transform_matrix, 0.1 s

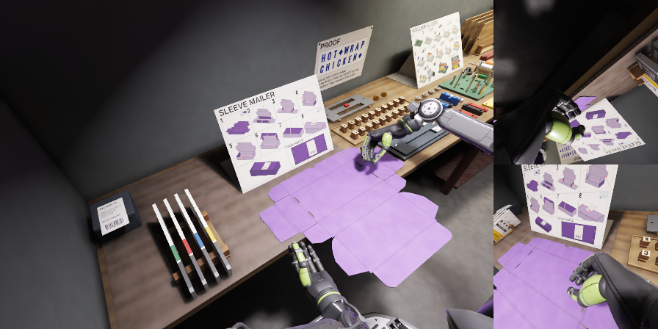R 503 -219 883, -30 65 -70, 95 21 -21, 10, tips 15 34 124, 21 59 126, 4 60 125, -12 60 122, -28 62 109. L 397 198 868, 92 -22 31, -28 14 95, 20, tips 15 -30 124, 21 -65 126, 4 -64 125, -12 -65 122, -28 -67 109. Base. Camera 156 445 1495, 64 -34 -69, -52 -85 -7
right matrix: -0.006 0.955 -0.298 0.503 0.733 0.207 0.648 -0.219 0.680 -0.215 -0.701 0.883; gripper: 0.010; thumb: 0.015 0.034 0.124; index: 0.021 0.059 0.126; middle: 0.004 0.060 0.125; ring: -0.012 0.060 0.122; little: -0.028 0.062 0.109
left matrix: 0.255 -0.282 0.925 0.397 0.965 0.140 -0.224 0.198 -0.066 0.949 0.308 0.868; gripper: 0.020; thumb: 0.015 -0.030 0.124; index: 0.021 -0.065 0.126; middle: 0.004 -0.064 0.125; ring: -0.012 -0.065 0.122; little: -0.028 -0.067 0.109
base: 0.000 0.000 0.000

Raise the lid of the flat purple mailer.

right matrix: -0.004 0.950 -0.312 0.505 0.716 0.221 0.663 -0.214 0.699 -0.220 -0.681 0.876; index: 0.021 0.060 0.126; little: -0.028 0.061 0.109
left matrix: 0.454 -0.320 0.832 0.344 0.891 0.181 -0.416 0.189 -0.017 0.930 0.368 0.846
